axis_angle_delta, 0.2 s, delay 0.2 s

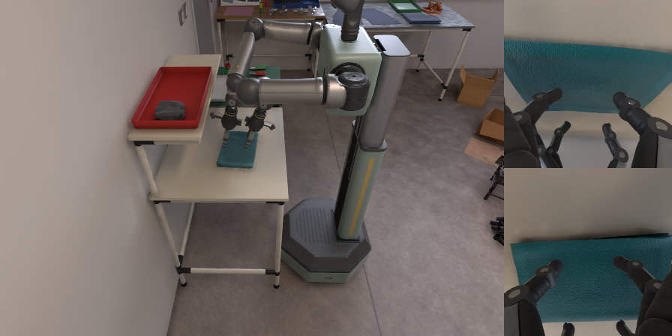R 562 -49 65, 22 -1 -97, -6 -100 0, 65, tips 0 -42 145, 23 103 129, 0 40 146, -23 103 129. L 453 -46 63, 37 -2 -93, 7 100 0, 65, tips 0 42 145, 23 -102 129, 0 -40 146, -23 -103 129. Base. Camera 366 1243 1039, 4 -74 -67, -100 -3 -2

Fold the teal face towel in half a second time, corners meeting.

right position: 0.1 0.5 -2.5; gripper: 6.6; thumb: 0.0 -0.1 0.0; index: 0.0 0.0 0.0; middle: 0.0 0.0 0.0; ring: 0.0 0.0 0.0
left position: 0.0 0.6 -2.5; gripper: 6.5; thumb: 0.0 0.0 0.0; index: 0.0 0.0 0.0; middle: 0.0 0.0 0.0; ring: 0.0 0.0 0.0
base: 0.0 0.0 0.0
